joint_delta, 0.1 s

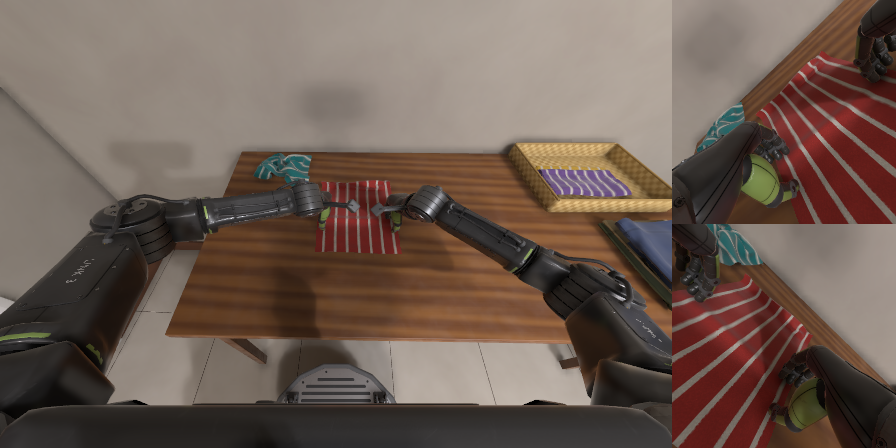R joints 47 38 -62 94 31 -63 48, 555 -170 778, 1 0 -100, 99 11 1, 37, tips 15 21 124, 21 73 125, 4 73 125, -13 73 122, -27 76 109. L joints 69 22 -93 85 36 -61 71, 562 35 781, 0 0 -100, -99 14 0, 37, tips 15 -21 124, 21 -73 125, 4 -73 126, -13 -73 121, -28 -75 109. Torso joints 392. Base. Head 0 52. Camera 99 -1 1354, 61 0 -79, 0 -100 0

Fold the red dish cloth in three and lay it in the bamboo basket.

R503500488494499510507501t500500500m500500500r500500500l500500500 L495497499494495505501501t500500500i500500500m500500500r500500500l500500500 B500500500 E501500
